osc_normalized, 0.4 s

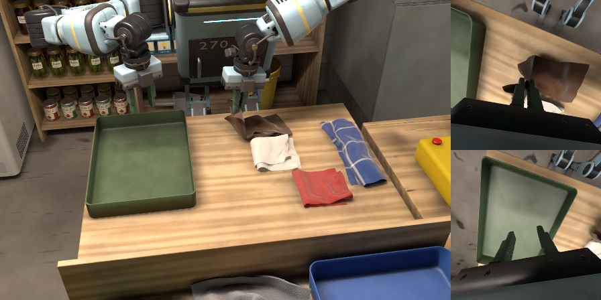R 453 -280 153, 0 -2 -100, -50 87 -1, 45. L 410 -18 88, 1 -15 -99, -14 98 -15, 7. Base. Camera 1527 -199 832, -78 10 -62, 14 99 -1

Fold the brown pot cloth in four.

[0.000, 0.000, 0.000, 0.000, 0.000, 0.000, 0.18, -0.015, 0.115, 0.053, -0.082, -0.014, 0.022, 0.86, 0.000, 0.000, 0.000]
